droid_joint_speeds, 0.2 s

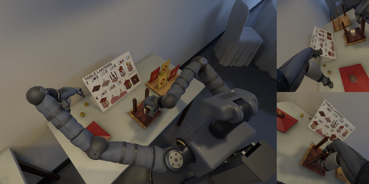R joints 113 -2 -86 111 75 -91 102, 376 140 1000, 1 3 -100, 98 20 2, 6, tips 15 32 124, 16 61 125, 7 45 62, -10 43 56, -22 42 51. L joints 106 54 -52 43 94 -113 -54, 540 490 1146, 0 0 -100, -58 82 0, 96, tips 15 12 123, 21 -106 124, 4 -106 125, -13 -107 122, -28 -104 102. Torso joints 584. Base. Camera 8 435 1795, 52 -32 -79, -53 -85 0

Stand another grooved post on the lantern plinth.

[-0.05, 0.03, -0.03, 0.04, -0.06, 0.08, -0.09, 1.00, 0.000, 0.000, 0.000, 0.000, 0.000, 0.000, 0.000, 0.000, 0.000, 0.000, 0.000, 0.000, 0.000, 0.000, 0.000, 0.00, 0.00, 0.00, 0.00, 0.00, 0.00, 0.00, 0.00, 0.000, 0.000, 0.000, 0.000, 0.000, 0.000, 0.000, 0.000, 0.000, 0.000, 0.000, 0.000, 0.000, 0.000, 0.000, 0.000, 0.000, 0.000, 0.00]
